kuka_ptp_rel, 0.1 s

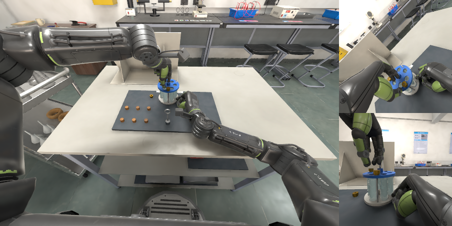R joints 48 33 -70 115 -19 -61 114, 548 -19 876, 62 54 -57, 78 -32 54, 0, tips 21 44 81, 17 51 125, 6 43 74, -10 41 66, -22 39 60. L joints 114 28 -101 100 73 -65 65, 536 40 983, 8 -2 -100, -97 24 -8, 25, tips 15 -27 124, 23 -67 125, 6 -67 125, -10 -40 66, -21 -39 59. Torso joints 307. Base. Head 2 48. Camera 94 5 1274, 67 3 -74, 4 -100 0

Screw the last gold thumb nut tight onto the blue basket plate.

R: GRIP(0.3)
L: PTP_REL {A1 0.85, A2 1.10, A3 -1.76, A4 -1.53, A5 0.28, A6 0.03, A7 0.67}
L: GRIP(26.8)
